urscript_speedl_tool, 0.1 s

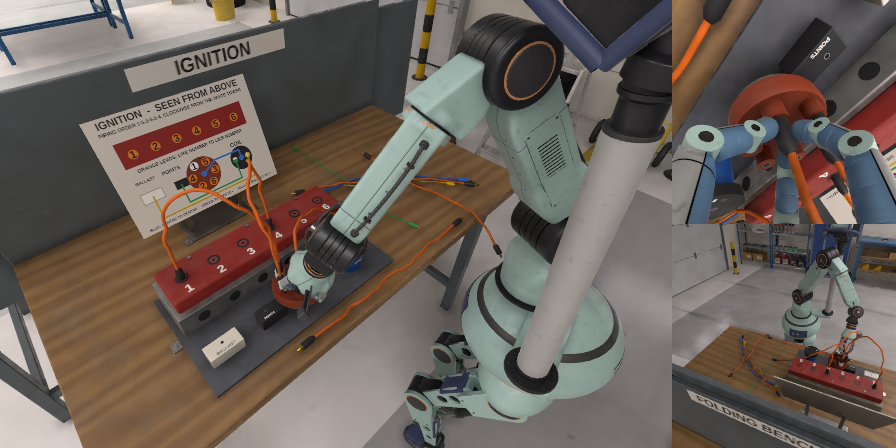R -76 661 494, -31 89 34, -72 -45 52, 12, tips 0 -14 145, 10 10 146, -11 10 147. Base. Camera 1621, 0 69 72, 100 -1 0

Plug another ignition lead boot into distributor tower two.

speedl(in_tool([0.000, 0.000, 0.000, 0.00, 0.00, 0.00]), a=5)
rq_move(229)
set_thumb([0.000, -0.022, 0.010])
set_index([0.022, 0.011, 0.011])
set_middle([-0.022, 0.021, 0.001])
set_base([0.000, 0.000, 0.00])
